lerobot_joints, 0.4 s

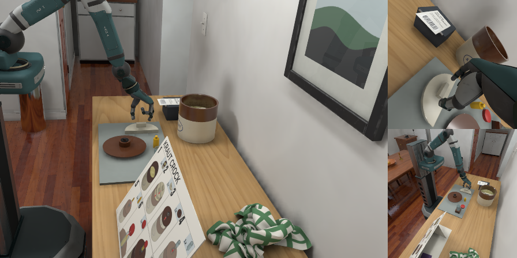R joints 1 45 117 -12 -6, 557 2 75, -12 -6 -99, 99 6 -12, 37, tips 15 11 124, 15 82 125, 6 44 74. Torso joints 743. Base. Camera 463 -1438 775, 20 87 -46, 98 -18 8
{"j1.pos": 1.2, "j2.pos": 44.7, "j3.pos": 117.2, "j4.pos": -12.0, "j5.pos": -5.6, "grip.pos": 38, "thumb_x.pos": 15.1, "thumb_y.pos": 11.1, "thumb_z.pos": 124.4, "index_x.pos": 14.7, "index_y.pos": 82.0, "index_z.pos": 125.4, "middle_x.pos": 6.2, "middle_y.pos": 43.6, "middle_z.pos": 74.1, "t1.pos": 742.7, "forward.pos": 0.0, "left.pos": 0.0, "turn_left.pos": 0.0}

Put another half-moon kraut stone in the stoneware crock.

{"j1.pos": 1.2, "j2.pos": 48.5, "j3.pos": 115.7, "j4.pos": -14.3, "j5.pos": -5.6, "grip.pos": 31, "thumb_x.pos": 15.1, "thumb_y.pos": 16.1, "thumb_z.pos": 124.4, "index_x.pos": 14.7, "index_y.pos": 77.0, "index_z.pos": 125.4, "middle_x.pos": 6.2, "middle_y.pos": 43.7, "middle_z.pos": 73.5, "t1.pos": 742.7, "forward.pos": 0.0, "left.pos": 0.0, "turn_left.pos": 0.0}
